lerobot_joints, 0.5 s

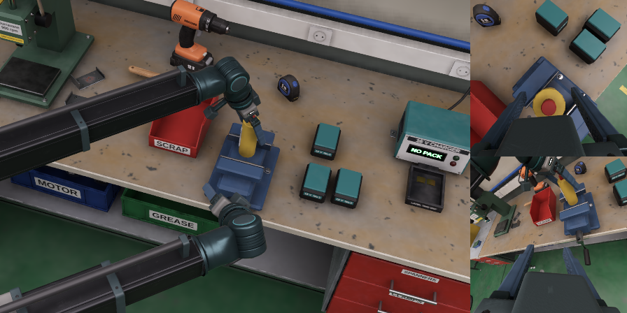R joints 2 128 131 54 -79 -37, 762 -7 1081, 22 79 -57, 57 -58 -58, 52. L joints 2 207 238 0 -69 0, 982 197 995, 36 1 -93, 3 -100 0, 80. Torso joints 730. Camera 292 -705 2206, 38 53 -76, 87 -49 9
{"right_j1.pos": 2.2, "right_j2.pos": 127.7, "right_j3.pos": 130.6, "right_j4.pos": 54.3, "right_j5.pos": -79.2, "right_j6.pos": -37.3, "right_grip.pos": 65, "left_j1.pos": 1.7, "left_j2.pos": 206.6, "left_j3.pos": 237.7, "left_j4.pos": 0.2, "left_j5.pos": -68.9, "left_j6.pos": 0.1, "left_grip.pos": 100, "t1.pos": 729.9}

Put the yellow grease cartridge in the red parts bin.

{"right_j1.pos": 2.2, "right_j2.pos": 127.7, "right_j3.pos": 130.6, "right_j4.pos": 54.2, "right_j5.pos": -79.2, "right_j6.pos": -37.3, "right_grip.pos": 65, "left_j1.pos": 1.7, "left_j2.pos": 206.9, "left_j3.pos": 237.4, "left_j4.pos": 0.1, "left_j5.pos": -68.9, "left_j6.pos": 0.1, "left_grip.pos": 45, "t1.pos": 729.9}
